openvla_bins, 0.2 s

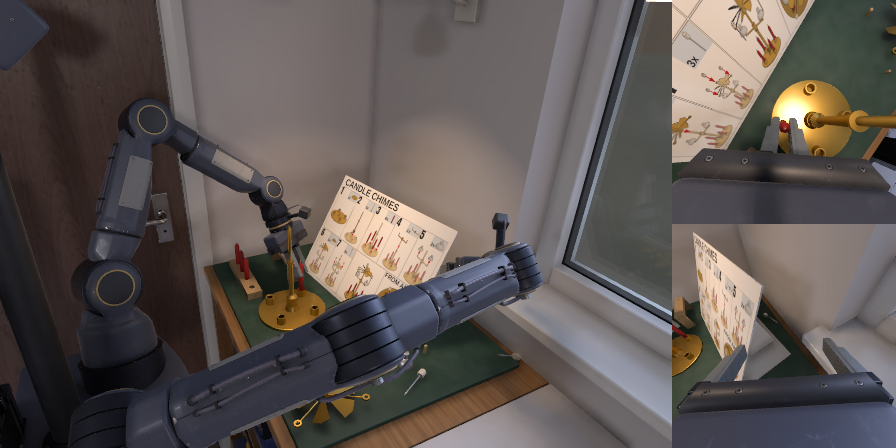R 285 97 933, 0 11 99, 100 2 -1, 110. L -92 121 1160, 37 91 20, -51 38 -77, 12. Base. Camera 717, 2 -90 -44

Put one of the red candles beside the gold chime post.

128 128 128 128 128 128 255 128 131 130 128 128 128 19 128 128 128
